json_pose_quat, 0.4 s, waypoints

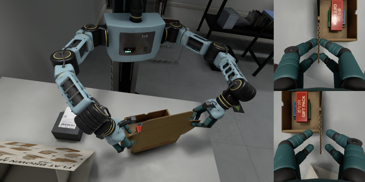R 609 -164 190, -2 50 -87, 100 2 -1, 27, tips 19 -21 132, 19 22 131, -19 20 131, -19 -21 131. L 601 145 190, 1 -50 -87, -100 -3 1, 0, tips 19 7 132, 19 -10 132, -19 -10 132, -19 7 132. Base. Camera 855 -256 770, -61 25 -75, 26 96 11
{"right": {"position": [0.609, -0.164, 0.190], "rotation": [0.187, -0.676, -0.689, -0.180], "gripper": 0.027, "thumb": [0.019, -0.021, 0.132], "index": [0.019, 0.022, 0.131], "middle": [-0.019, 0.020, 0.131], "ring": [-0.019, -0.021, 0.131]}, "left": {"position": [0.601, 0.145, 0.190], "rotation": [0.181, 0.694, -0.673, 0.182], "gripper": 0.000, "thumb": [0.019, 0.007, 0.132], "index": [0.019, -0.010, 0.132], "middle": [-0.019, -0.010, 0.132], "ring": [-0.019, 0.007, 0.132]}, "base": [0.000, 0.000, 0.000]}

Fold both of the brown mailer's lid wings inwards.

{"right": {"gripper": 0.012, "thumb": [0.019, -0.012, 0.131], "index": [0.019, 0.014, 0.131], "middle": [-0.019, 0.011, 0.131], "ring": [-0.019, -0.012, 0.131]}, "left": {"thumb": [0.019, -0.008, 0.123], "index": [0.019, 0.014, 0.118], "middle": [-0.019, 0.014, 0.117], "ring": [-0.019, -0.018, 0.117]}}
